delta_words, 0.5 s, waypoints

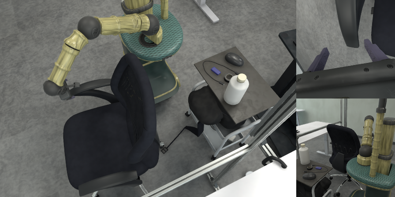R -510 1071 663, -7 87 49, 38 48 -79, 90. Camera 1813, -6 88 48, 100 7 0

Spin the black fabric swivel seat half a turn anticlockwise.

R right 1 up 44 near 5 tipaway 0
